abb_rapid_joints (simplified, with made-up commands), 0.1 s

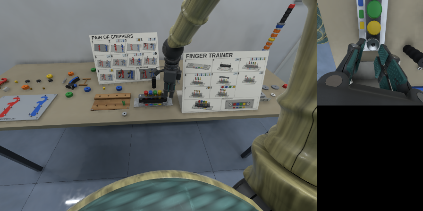R joints 158 6 3 123 -11 -36 130, 608 -232 80, 1 0 -100, 86 -51 1, 31. Torso joints 423. Base. Head -17 46. Camera 127 -24 512, 66 -20 -72, -29 -96 0
MoveAbsJ [158.2,6.1,2.5,122.6,-11.1,-35.7,130.0], v10, fine, tool0;
g_MoveTo 30.8;
Set_torso [422.6];
Set_base [0.0,0.0,0.0];
Set_head [-17.1,45.9];

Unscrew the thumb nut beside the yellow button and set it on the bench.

MoveAbsJ [158.8,-0.1,-0.6,123.6,0.8,-34.7,147.6], v300, fine, tool0;
Set_base [0.0,0.1,0.0];
